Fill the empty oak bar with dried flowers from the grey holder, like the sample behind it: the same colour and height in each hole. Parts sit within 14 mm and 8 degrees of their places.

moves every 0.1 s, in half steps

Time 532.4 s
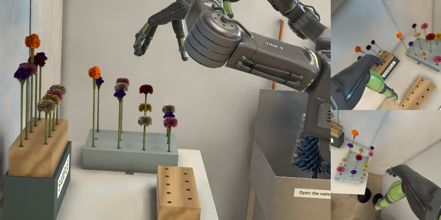C515 R547549698499600500406499534096t515488623i521606624m504606625r487607622l472604602e624542725 L503556597500600500594500467096t515512623i521394624m504394625r487393622l472396602e527535517

R501498497 L501498497
B499499504
B495495514
L504498498 B490489529
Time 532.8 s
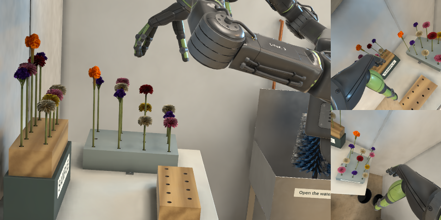C515 R545550696500600500405500531096t515488623i521606624m504606625r487607622l472604602e623542725 L504556594500600500595500470096t515512623i521394624m504394625r487393622l472396602e529535515

B485484543
B481480553
B478477562
B477474568
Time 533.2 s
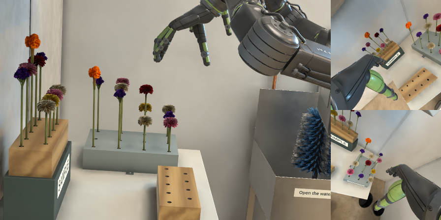C515 R541549687499600500401499514096t515488623i521606624m504606625r487607622l472604602e613542729 L518556579499600500599501487096t515512623i521394624m504394625r487393622l472396602e553535507

B476473572
B476473572
B477474570
B478476564
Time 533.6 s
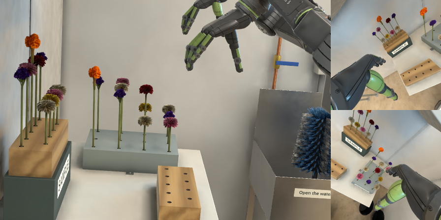C515 R535549674500600500400500493096t515488623i521606624m504606625r487607622l472604602e596542730 L536556565500600500600500508096t515512623i521394624m504394625r487393622l472396602e586535501

B481480555
B485484544
R501498497 B489489531
B494494517
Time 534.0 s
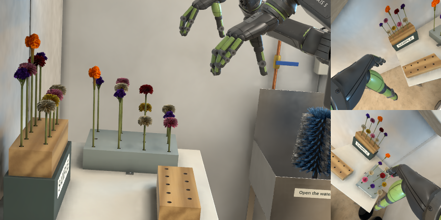C515 R534549667500600500402499481096t515488623i521606624m504606625r487607622l472604602e586542730 L548556559499600500598501520096t515512623i521394624m504394625r487393622l472396602e608535501

hold
hold
hold
hold
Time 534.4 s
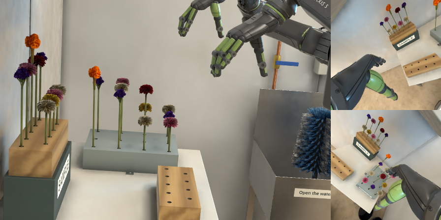C515 R533550666500600500402500480096t515488623i521606624m504606625r487607622l472604602e586542729 L548556558500600500598500521096t515512623i521394624m504394625r487393622l472396602e610535501

hold
hold
hold
hold
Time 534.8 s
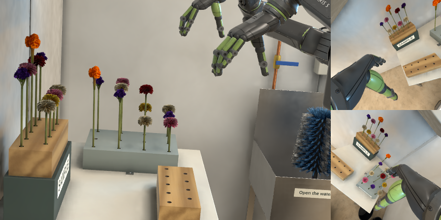C515 R534549667499600500402499481096t515488623i521606624m504606625r487607622l472604602e586542730 L548556558499600500598500521096t515512623i521394624m504394625r487393622l472396602e610535501

hold
hold
Ri501500500r500494501l500499500
Ri502500500m501500500r500467498l502482507
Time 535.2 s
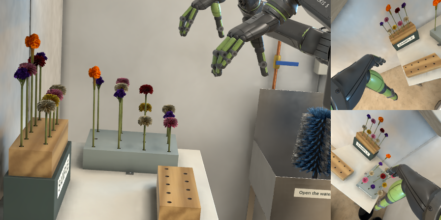C515 R534549666500600500402500480096t515488623i522605624m504606625r487602622l472602603e586542730 L548556558500600500598500521096t515512623i521394624m504394625r487393622l472396602e610535501

Rm502500500r502439474l505451500
Rm502500500r502447453l507439474
Ri501500500r504473453l505459452
Rl503486463
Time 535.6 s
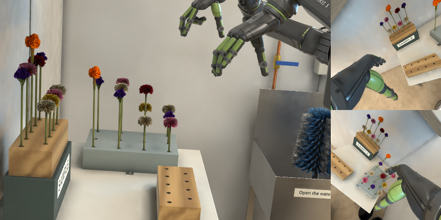C515 R534549666500600500402499480096t515488623i523605624m506606625r490540573l479538569e586542730 L548556558500600500598500521096t515512623i521394624m504394625r487393622l472396602e610535501

Rr500499492l500500483
Rr500500498
R498504505498504501500t500510501i500486501m500489500r500500496l501501497 L501496488500504500500
R487520515496510500500t500512501i500485501m500488500 L500494467500510500500
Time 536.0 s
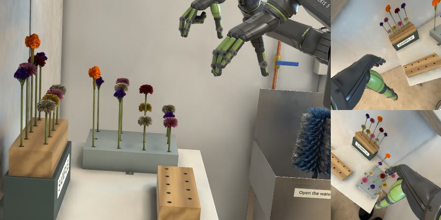C515 R533551667499600499402499483089t515494624i524596626m506600625r490540567l479539560e586542730 L548556556500600500598500518096t515512623i521394624m504394625r487393622l472396602e610535501

R474540524493518499500t500514501i500488500m500488500 L496494442500516500500
R460560533490526498500t500512500i500489500m500488500 L493492417500524500500
R451570541488532499500t500512500i500495500m500488500 L490490401500530500500
R447576546487534500500t500505500i500495500m500494500 L490488392500532500500
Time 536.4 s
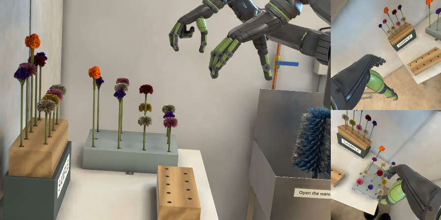C515 R524562674500600492400500500062t515508624i524584626m506586625r490540566l479539560e590548734 L546554540500600500600500502096t515512623i521394624m504394625r487393622l472396602e620540493

R447578546486534502500t500504500i500496500m500495500 L490488392501532502500
R447578546487534504500t500503500i500498500m500498500 L490488396501532502500
R446578548487536504500t501518498i499492499m500491498r500501498l500500498 L491490407498530501500e520504490
R447580546487534504500t500505500i500497500m500497500r500501500l500500499 L493492426498524501500
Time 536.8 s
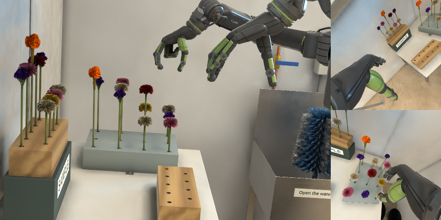C515 R510582685494598481404500529043t516520624i523578625m506578624r490540565l479539559e593553736 L543552516500600500597500477096t515512623i521394624m504394625r487393622l472396602e627544489

R448578545489534505500t500497500i500501500m500501500l500500501 L496492446500516500500
R450574544489534505500r500500501l500500501 L499494465500510500500
R457562536491528504500 L499496480498506501500
R469548528497522504500 L501498488498504501500
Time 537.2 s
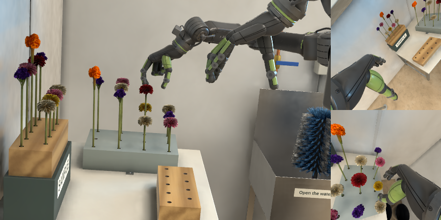C515 R499597693487596476413501550052t515513624i523581625m506581625r490540566l479539560e592558735 L543552509500600500595500469096t515512623i521394624m504394625r487393622l472396602e627544489

R478532519501516502500
R487518511501510502500 L504498498
R494508505
R497504504500502500500
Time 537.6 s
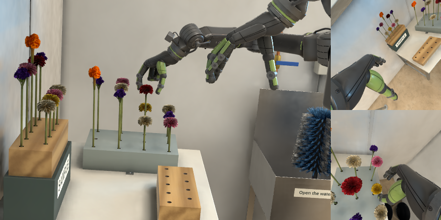C515 R496602696484596477417500555053t515513624i523581625m506581625r490540566l479539560e590560734 L543552508500600500595500469096t515512623i521394624m504394625r487393622l472396602e627544489

R499502503500502500500
hold
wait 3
R502496499
R504494498 L504496500
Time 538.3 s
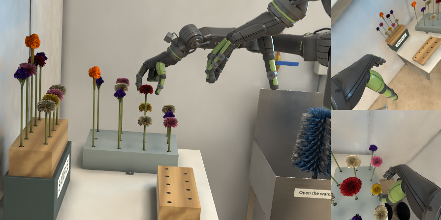C515 R496602696484596477417500556053t515513624i523581625m506581625r490540566l479539560e590560734 L543552508500600500595500469096t515512623i521394624m504394625r487393622l472396602e627544489

hold
hold
hold
R502518495502500499500
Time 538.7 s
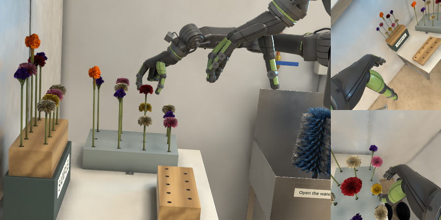C515 R496602696484596477417500556053t515513624i523581625m506581625r490540566l479539560e590560734 L543551508500600500595500469096t515512623i521394624m504394625r487393622l472396602e627544489

R501540488
R499550485501500497500
R499546485503502496500t500502500e482508486
R498536487t500501500i500499500m500499500
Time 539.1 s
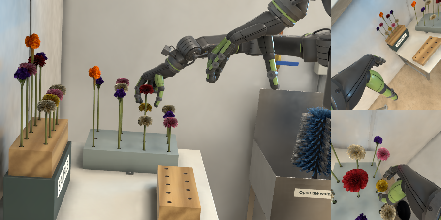C515 R495613692486597479418501557052t515514624i523581625m506581625r490540566l479539560e587562732 L543551508500600500595500469096t515512623i521394624m504394625r487393622l472396602e627544489

R499526494500500500500
R501516497
R502508499m500499500
hold
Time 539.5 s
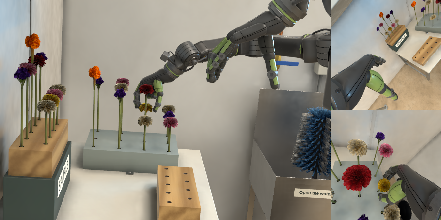C515 R495616692486597479417501556051t515514624i523580625m506580625r490540566l479539560e586563731 L543551508499600500595500469096t515512623i521394624m504394625r487393622l472396602e627544489

hold
Rt500505500i500495500m500496500
hold
Ri500495500m500496500
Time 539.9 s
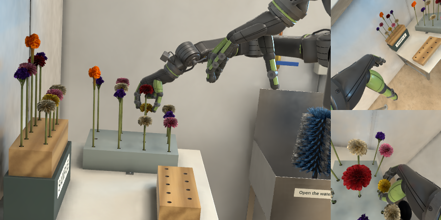C515 R495616692486597479417501556043t515518624i523576625m506576625r490540566l479539560e586563731 L543551508500600500595500469096t515512623i521394624m504394625r487393622l472396602e627544489

Rt500504500i500495500m500496500
R502498499t500499500i501500500m500496500
Ri500501500m500496500
Rt500504500i500498500m501500500r500500499
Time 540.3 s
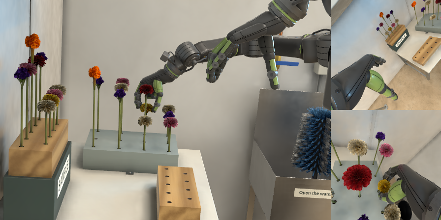C515 R495616692486597479417501556042t515517624i524575625m506573625r490540566l479539560e586563731 L543551508500600500595500469096t515512623i521394624m504394625r487393622l472396602e627544489

Rt500506500r500500497l500500498
Ri500497500
Rt500505499i500496499m499497499r500500497l501500497
Rm499496499r500500497
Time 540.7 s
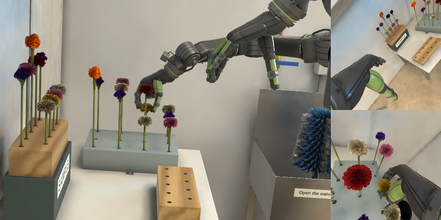C515 R495616692486597479417501556039t515519625i524574626m507574625r490540563l479539557e586563731 L543551508500600500595500469096t515512623i521394624m504394625r487393622l472396602e627544489

Rr500501498l500501498
Rm500498500
R503492501
R503474501t501504500i499498500m500499500
R502452499t501503500
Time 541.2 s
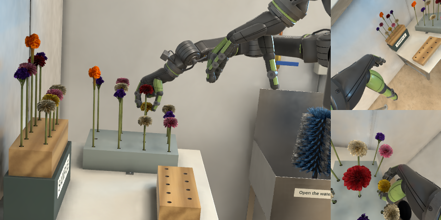C515 R495614692487597479417501556038t515519624i524573625m506573625r490541561l478540555e586563731 L543551508500600500595500469096t515512623i521394624m504394625r487393622l472396602e627544489

R502436499t501502500r500500501l501500501
R502430499i500498500
R506428495r500500501
R514430487i500499500r500500501l500499501
